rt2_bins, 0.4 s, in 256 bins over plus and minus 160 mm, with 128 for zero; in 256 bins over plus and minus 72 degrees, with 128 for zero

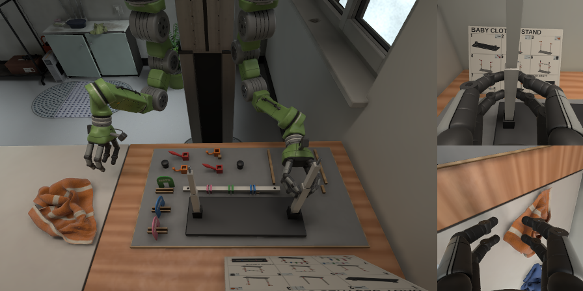R 500 -349 117, 43 -16 -89, 86 -21 46, 40, tips 18 -28 147, 18 28 147, -18 28 147, -18 -28 147. L 646 308 176, 98 0 -22, 0 -100 1, 13, tips 19 16 145, 18 -14 144, -18 -14 144, -18 15 145. Base. Camera 999 80 786, -66 -2 -75, -2 100 -2

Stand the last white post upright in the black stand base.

0 128 128 128 128 128 128 174 128 128 128 128 128 128 128 128 128 128 128 128 127 127 119 128 129 128 255 128 128 128 128 128 128 128 128 128 128 128 128 128 128 128
